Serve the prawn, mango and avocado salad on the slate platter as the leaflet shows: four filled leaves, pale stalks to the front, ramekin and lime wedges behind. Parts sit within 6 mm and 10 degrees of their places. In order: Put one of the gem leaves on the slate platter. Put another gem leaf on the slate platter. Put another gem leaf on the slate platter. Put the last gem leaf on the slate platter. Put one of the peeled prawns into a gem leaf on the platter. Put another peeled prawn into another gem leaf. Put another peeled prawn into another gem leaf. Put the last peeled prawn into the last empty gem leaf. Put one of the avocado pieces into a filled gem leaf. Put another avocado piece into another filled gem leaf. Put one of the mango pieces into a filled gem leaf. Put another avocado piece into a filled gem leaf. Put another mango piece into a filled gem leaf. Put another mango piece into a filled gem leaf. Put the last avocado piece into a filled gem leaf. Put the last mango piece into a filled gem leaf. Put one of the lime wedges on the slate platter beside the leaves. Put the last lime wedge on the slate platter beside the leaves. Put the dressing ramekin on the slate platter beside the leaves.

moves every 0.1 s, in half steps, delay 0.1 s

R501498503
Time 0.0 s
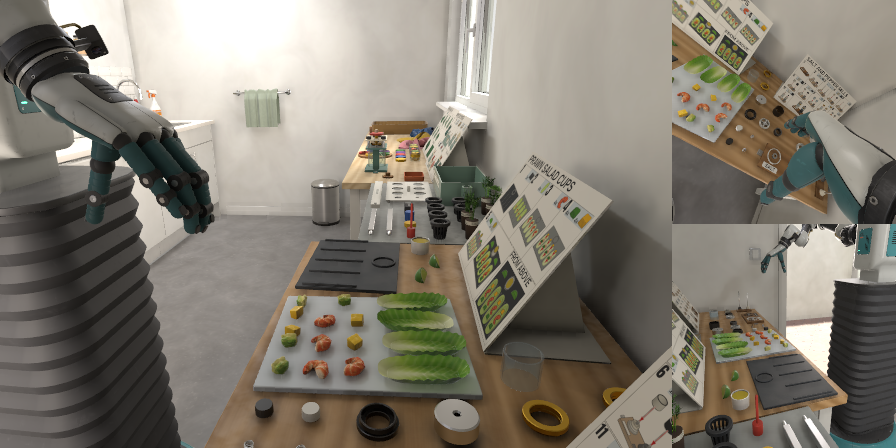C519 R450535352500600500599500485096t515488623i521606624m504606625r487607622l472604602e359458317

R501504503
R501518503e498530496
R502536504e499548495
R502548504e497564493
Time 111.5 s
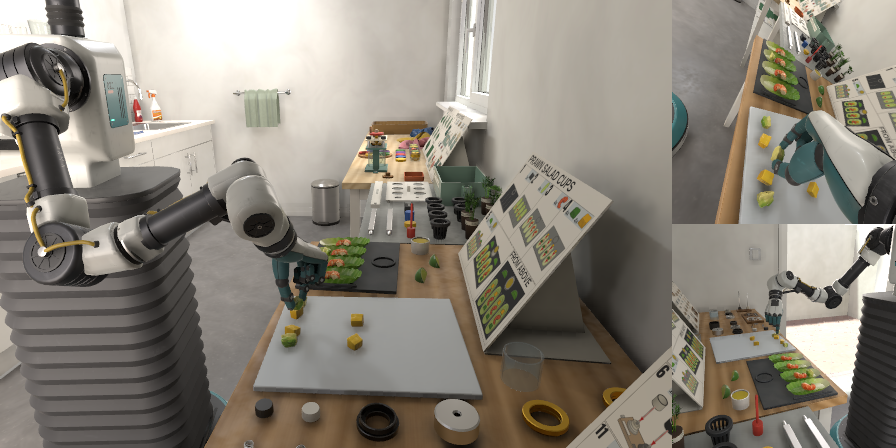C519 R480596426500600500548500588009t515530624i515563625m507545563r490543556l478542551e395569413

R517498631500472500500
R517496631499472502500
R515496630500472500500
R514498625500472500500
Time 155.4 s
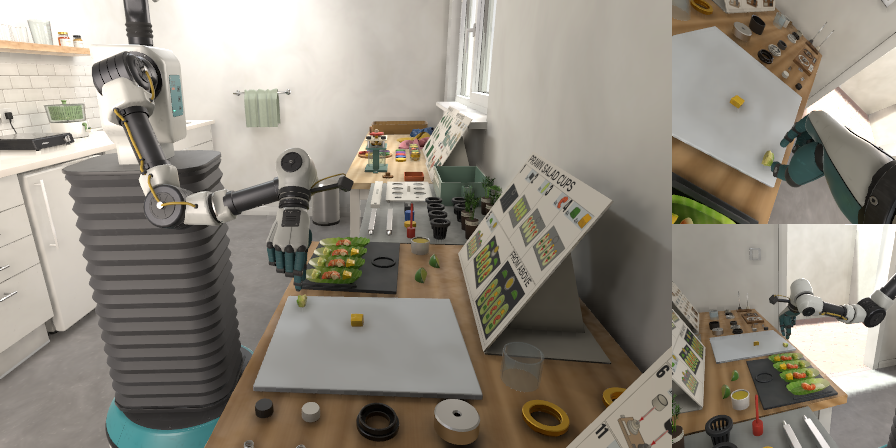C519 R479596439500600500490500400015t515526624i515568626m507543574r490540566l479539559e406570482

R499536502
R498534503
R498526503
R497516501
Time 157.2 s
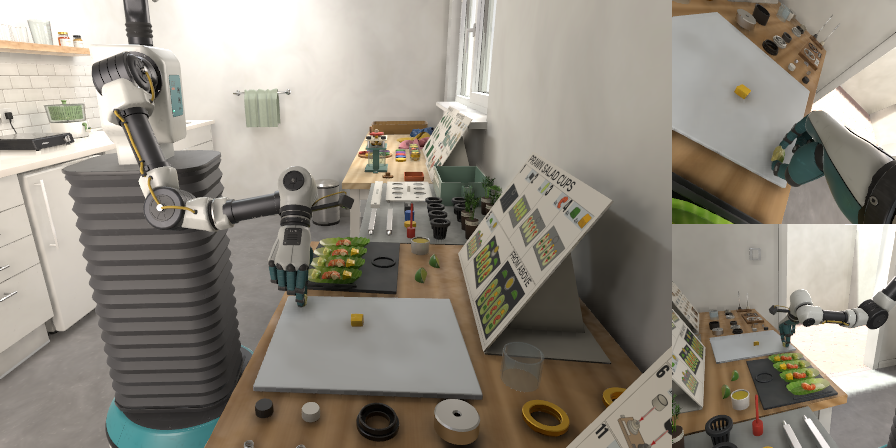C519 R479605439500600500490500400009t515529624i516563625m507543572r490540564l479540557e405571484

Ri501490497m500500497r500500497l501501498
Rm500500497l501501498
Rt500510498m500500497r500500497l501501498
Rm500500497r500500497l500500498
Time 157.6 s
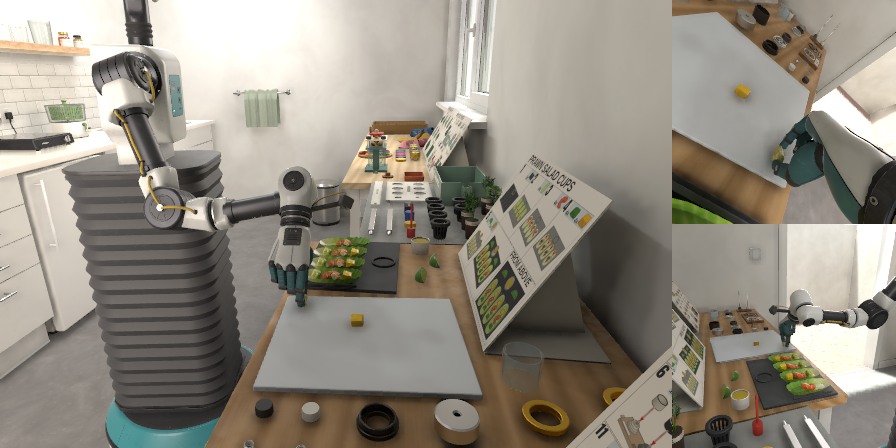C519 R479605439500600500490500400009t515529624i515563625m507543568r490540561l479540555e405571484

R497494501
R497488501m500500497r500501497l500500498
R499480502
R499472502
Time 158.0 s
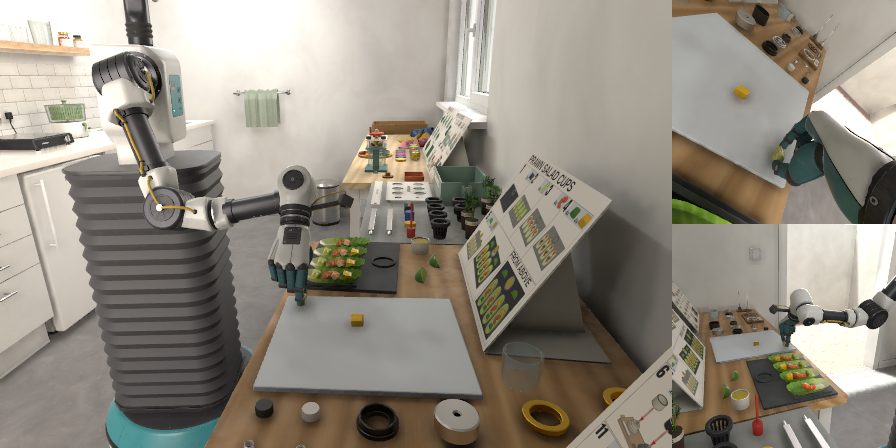C519 R479603439500600500490500400009t515529624i515563625m507544565r490541558l479541552e405571484

R499466506500496500500t501510497m500501498r499501499l500501499
R501462522500478500500
R506464541499458502500
R509476559498440499500r500501499
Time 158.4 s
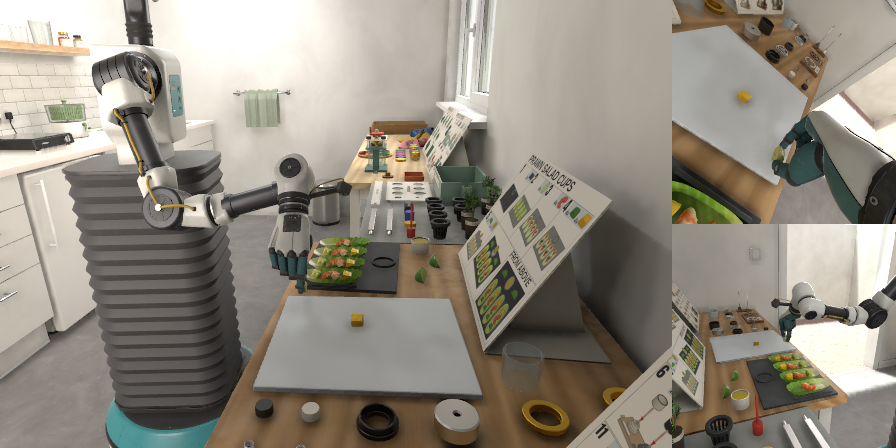C519 R480597442500600500505500400009t515529624i515563625m507544563r490542557l478542552e403571484

R510488569498428499500
R511496572500424500500
R512498570500424500500
R512498570500424500500
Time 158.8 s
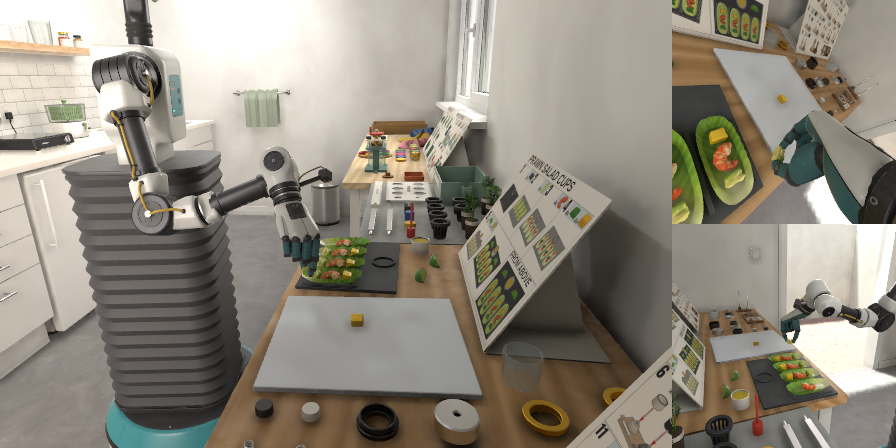C519 R482596454500600500548500412009t515529624i515563625m507544563r490542556l478542551e396575486

R511496572501422498500
R511496572503422499500
R511498572502422501500
R514498571500422500500
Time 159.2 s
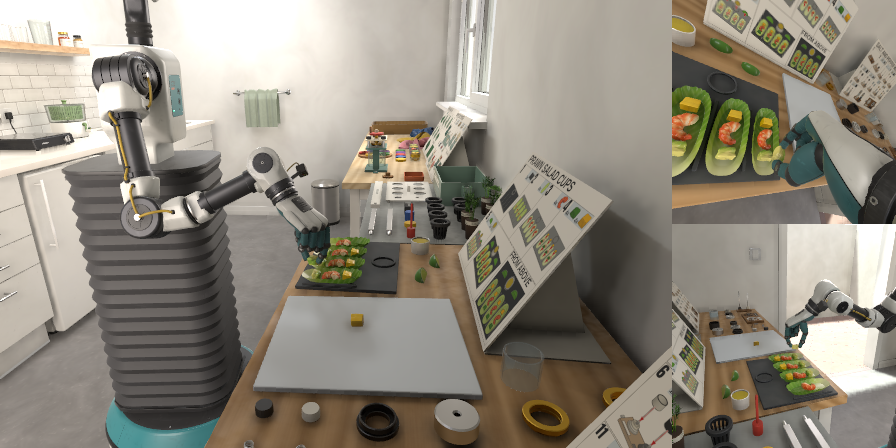C519 R485596470500600500590500456009t515529624i515563625m507544563r490542556l478542551e389577487

R513498573501422498500
R513496573503424499500
R514496571502424501500
R514496571502422501500
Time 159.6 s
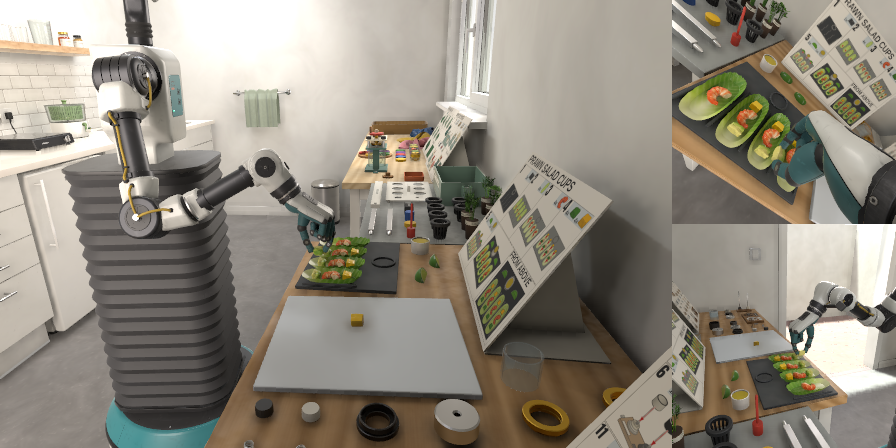C519 R488596485500600499600500508009t515529624i515563625m507544563r490542556l478542551e390576487

R514498571502420501500
R513498573503422499500
R514496571503424499500
R512496570502424501500
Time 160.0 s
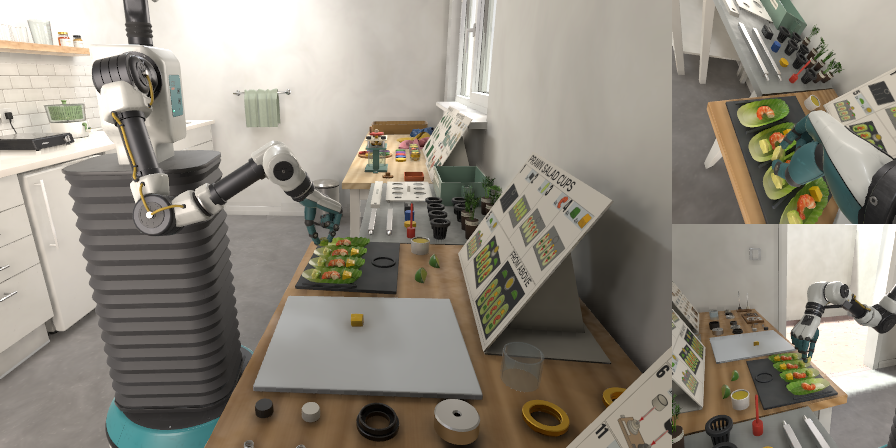C519 R490596499500600500581500559009t515529624i515563625m507544563r490542556l478542551e399575490

R513496573500422500500
R513498573500422500500
R513498568500424500500
R510506557500436500500
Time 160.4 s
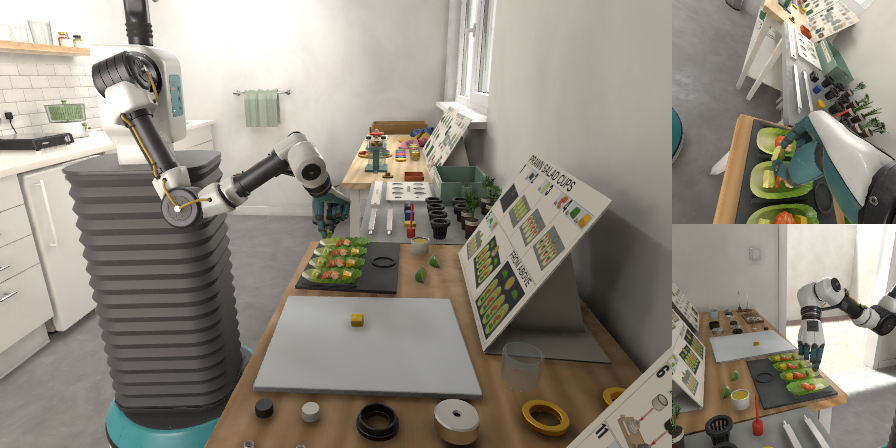C519 R493596513500600500539500592009t515529624i515563625m507545563r490542556l478542551e413572500

R506518545500452500500
R500524523500474500500
R499524509
R499522502
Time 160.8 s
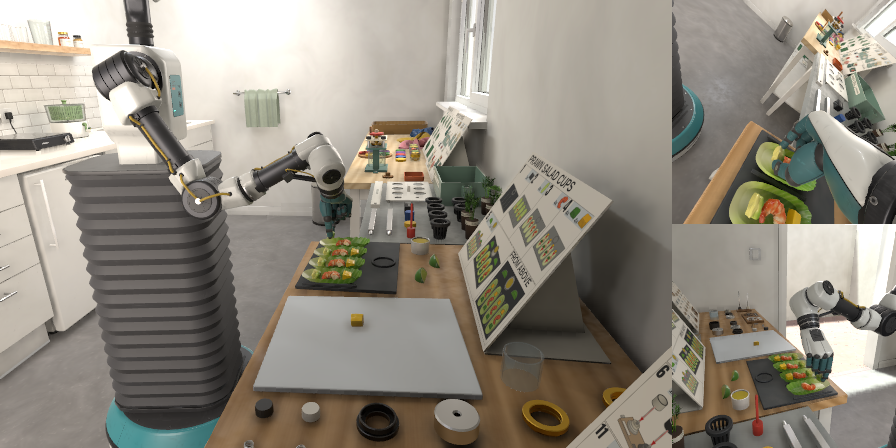C519 R494601519500600500517500599009t515529624i515563625m507545563r490542556l478542551e418570506

R497520501
R499512502
R499508502
hold
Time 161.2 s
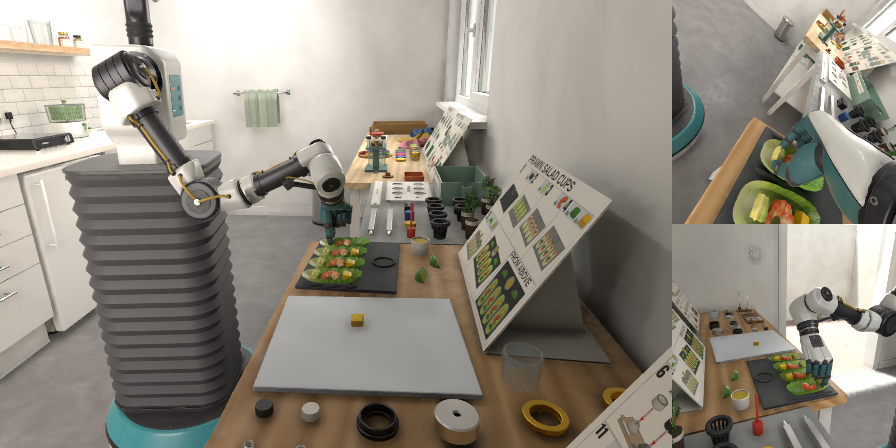C519 R494604519500600500517500599009t515529624i515563625m507545563r490542556l478542551e417571506

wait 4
R497498501
hold
hold
Rt500505499i501495499
Rt500499500i500499500
Rt500498500i500502500
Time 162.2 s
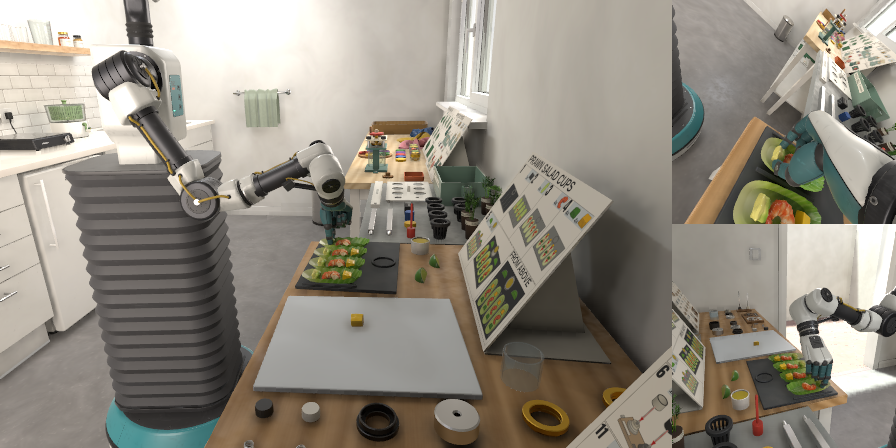C519 R494605519500600500517500599009t515530624i515563625m507545563r490542556l478542551e417571506

Rt500496500i500504500
Ri500503500
Ri500503500
Rt500496501
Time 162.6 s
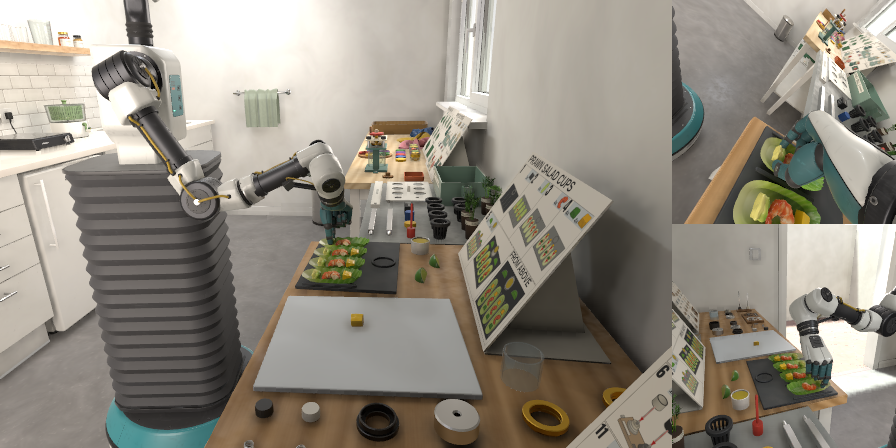C519 R494604518500600500517500599011t515529623i515564625m507545563r490542556l478542551e417571506

Ri499504501
R496496502t500495501
R496492502t500494501
R497482501i500504501
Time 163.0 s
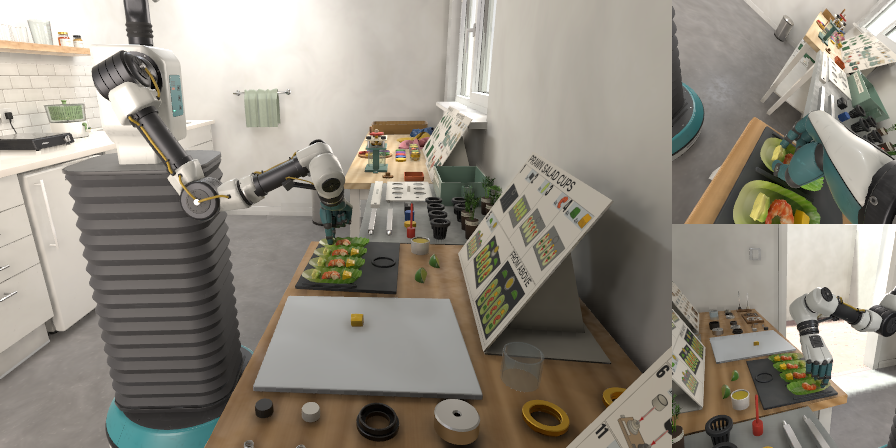C519 R494604519500600500517500599013t515528624i515566625m507544563r490542556l478542551e417571506

R497472501t501495501i500504500
R500462484500508500500t500498500i500502500m500500501r500500501l500500501
R505458452500524500500t500501500m500499505r500500503
R509466415500540500500i500499500m500500506r500499503l501498505
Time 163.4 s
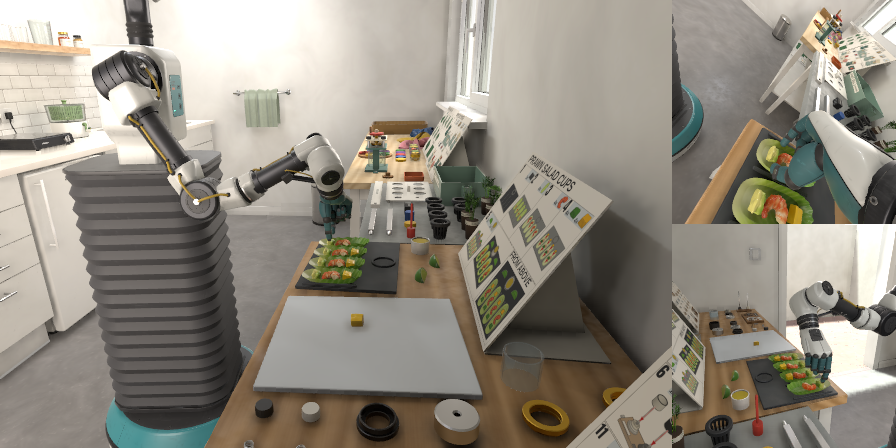C519 R495598514500600500524500597018t515523624i515569625m507544564r490542557l478542552e417570501

R512482386500550500500i500499500m499500506r500498507l500499504
R513494373500556500500m499500506
R513496368500560500500r500500504l500500502
R511496372501560498500r500500502
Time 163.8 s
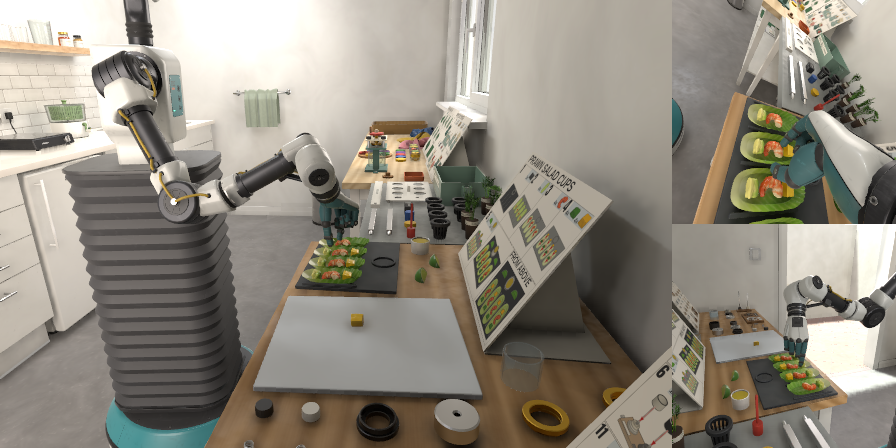C519 R497596489499600500559500581017t515525624i515569625m506543572r490540564l478540556e410567481

R512496370501560498500m500500502r500500502l500500502
R513496368500560500500l500500502
R513496368498558499500
R513498368498558499500
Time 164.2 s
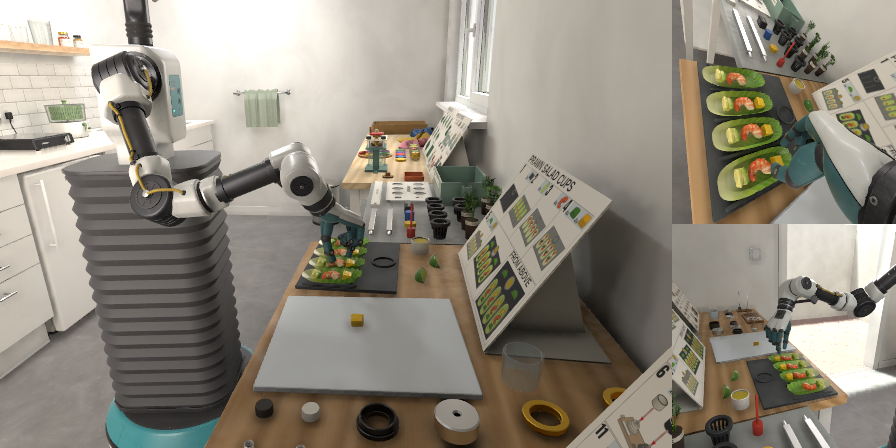C519 R500596462499600501586500550017t515525624i515569625m506543574r490540566l478540559e405560467

R513498368498560499500l501499501
R514496371498560499500
R514496371498560499500
R512496379497556501500
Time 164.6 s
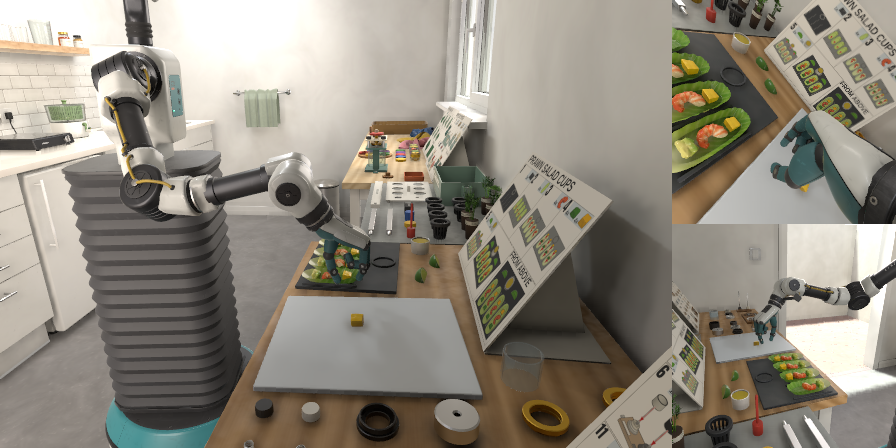C519 R504596435500600501599500511017t515525624i515569625m506543574r490540566l479539560e406554461

R510496394497548501500
R508496428497534501500
R502498469
R499498497498504499500
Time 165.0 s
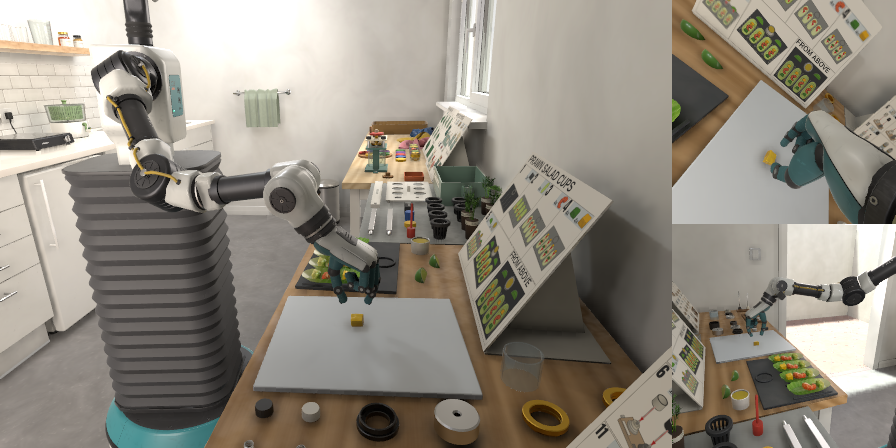C519 R505596419500600501599500486017t515525624i515569625m506543574r490540566l479539560e412550461

hold
hold
hold
hold
hold
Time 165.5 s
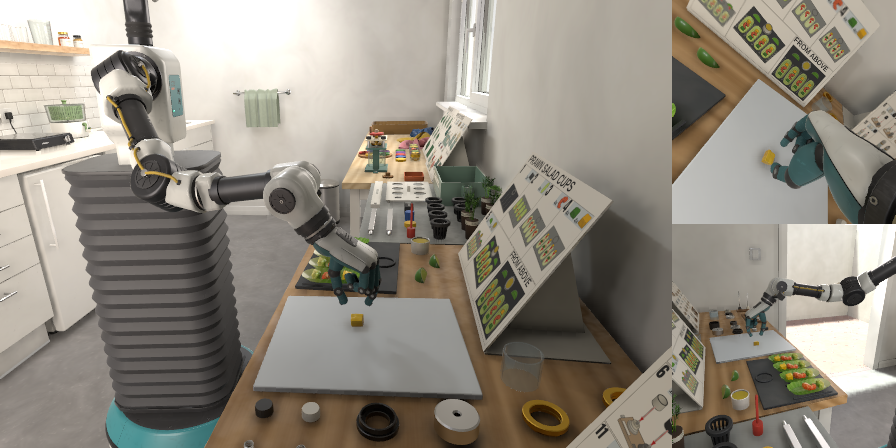C519 R505596419500600501599500486017t515525624i515569625m506543574r490540566l479539560e412550461

R500496504
hold
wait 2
R497506501t500499500i500501500
R497520501
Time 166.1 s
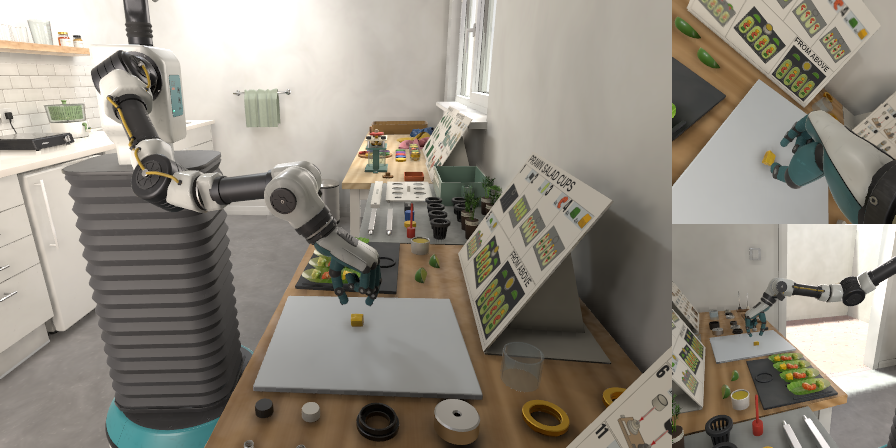C519 R506596419500600500599500486017t515525624i515569625m506543574r490540566l479539560e412551461

R496530502
R496532502
R496526502
R499516502
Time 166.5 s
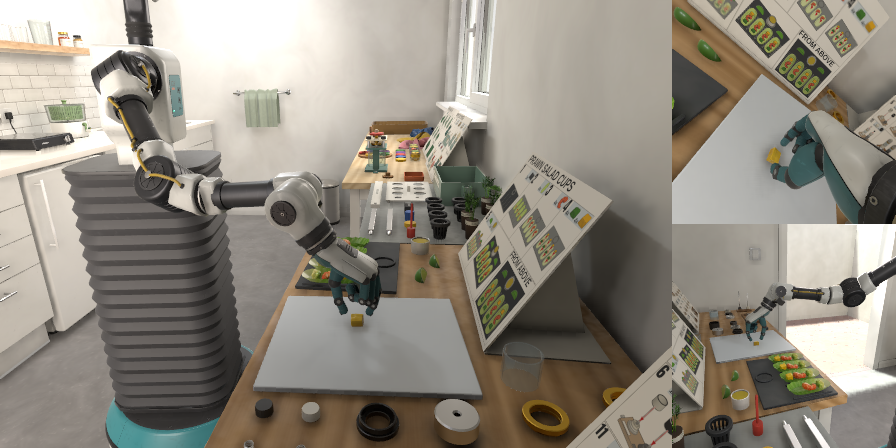C519 R505603419500600501599500486018t515524624i515570625m506543574r490540566l479539560e413552463

R499504502
hold
hold
hold
hold
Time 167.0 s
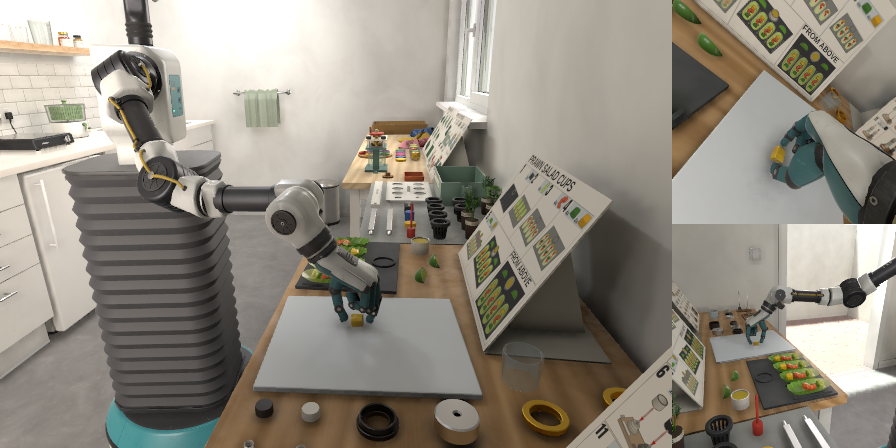C519 R506605419500600501599500486018t515524624i515570625m506543574r490540566l479539560e414552464

R496494502
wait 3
R497496501t500505500i500495500
hold
Ri500495500
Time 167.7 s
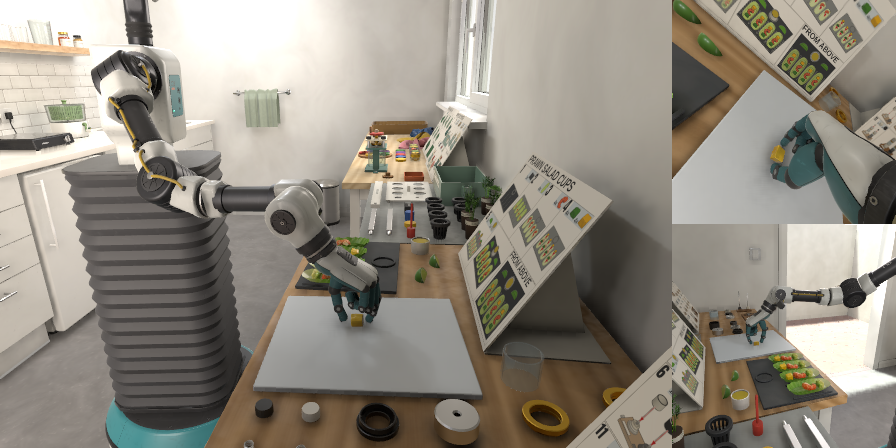C519 R505605419500600501599500486015t515526624i515568626m506543574r490540566l479539560e413552463

Rt500504500i500494500
Rt500504500i500494500
Ri501494500
Ri500496499
